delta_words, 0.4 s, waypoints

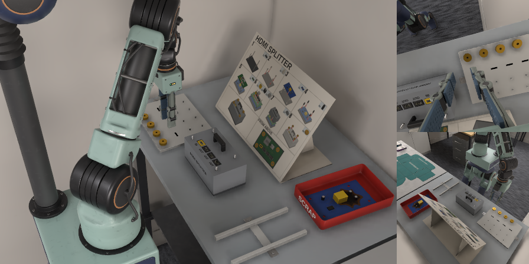R -95 989 1254, 0 100 1, -46 -1 89, 35. Base. Camera 1970, 0 64 77, 100 0 0

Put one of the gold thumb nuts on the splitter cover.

R left 21 down 61 away 11 tipaway 0 B500500500
